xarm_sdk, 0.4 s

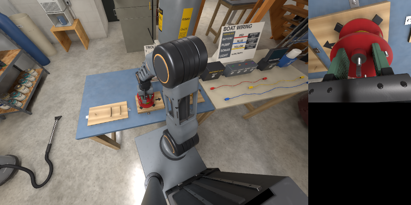R 408 39 950, -1 0 -100, 17 99 0, 46. Base. Head -22 58. Camera 3 141 1536, 49 -20 -85, -37 -93 0
arm.set_servo_cartesian([408.4, 38.8, 950.1, 179.9, -0.5, 170.2])
arm.set_gripper_position(414)
base.move(0.0, 0.0, 0.0)
head.move(-22.0, 58.0)

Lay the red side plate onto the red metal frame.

arm.set_servo_cartesian([408.4, 38.9, 979.7, 179.8, -0.7, 170.1])
arm.set_gripper_position(416)
